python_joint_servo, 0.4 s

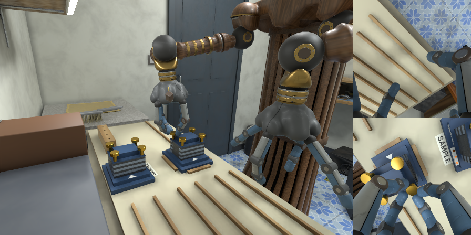R joints 16 78 -86 88 84 -91 140, 663 82 127, -9 8 -99, 37 -92 -10, 23, tips 0 -23 179, 14 14 174, -5 19 177, -21 -5 178. L joints 77 95 -105 123 86 -74 50, 531 409 114, 0 0 -100, -100 -6 0, 88, tips 0 54 179, 146 0 158, 0 -54 179, -146 0 157. Torso joints 366. Camera 951 688 391, -42 -85 -31, -90 44 2
right.servo_j([0.275, 1.356, -1.494, 1.536, 1.460, -1.591, 2.439])
right.gripper.move(0.023)
right.move_thumb(0.000, -0.023, 0.179)
right.move_index(0.014, 0.014, 0.174)
right.move_middle(-0.005, 0.019, 0.177)
right.move_ring(-0.021, -0.005, 0.178)
left.servo_j([1.341, 1.659, -1.834, 2.152, 1.498, -1.297, 0.867])
left.gripper.move(0.088)
left.move_thumb(0.000, 0.054, 0.179)
left.move_index(0.146, 0.000, 0.158)
left.move_middle(0.000, -0.054, 0.179)
left.move_ring(-0.146, 0.000, 0.157)
torso.move(0.366)

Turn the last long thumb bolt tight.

right.servo_j([0.279, 1.371, -1.507, 1.540, 1.473, -1.575, 1.810])
right.gripper.move(0.026)
right.move_thumb(0.000, -0.025, 0.179)
right.move_index(0.016, 0.013, 0.173)
right.move_middle(-0.005, 0.020, 0.176)
right.move_ring(-0.023, -0.005, 0.177)
left.move_thumb(0.000, 0.055, 0.179)
left.move_index(0.146, 0.000, 0.157)
left.move_ring(-0.146, 0.000, 0.158)
